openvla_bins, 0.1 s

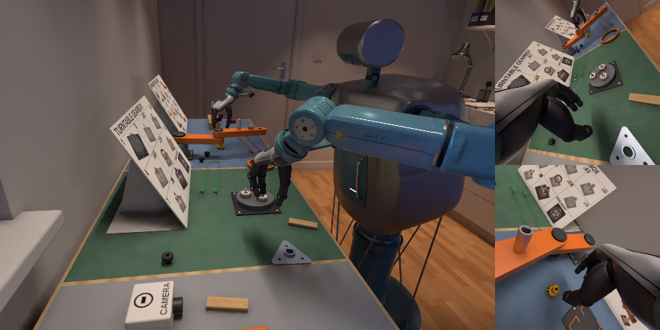R -115 -170 1264, -4 92 38, -85 17 -50, 27, tips 15 18 125, 15 76 126, 7 43 74. L 49 68 643, -4 92 38, 63 32 -70, 42, tips 15 -19 124, 24 -75 125, 6 -75 125. Base. Camera 440, 5 -92 -38

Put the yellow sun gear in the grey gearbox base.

128 128 128 128 128 128 73 128 128 128 128 128 128 128 128 128 128 128 128 128 128 128 111 128 128 128 128 128 128 128 128 128 128 128 128
